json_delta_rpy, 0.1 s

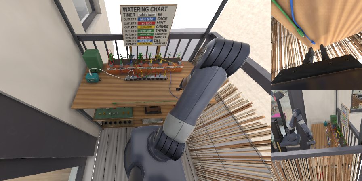R 411 -352 74, 14 -68 -72, 99 4 15, 26. Base. Camera 13 149 697, 58 -3 -81, -4 -100 0

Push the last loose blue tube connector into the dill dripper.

{"arm": {"position": {"x": -3.3, "y": -5.7, "z": -7.3}, "rotation": {"roll": -0.3, "pitch": 2.1, "yaw": 1.5}}}
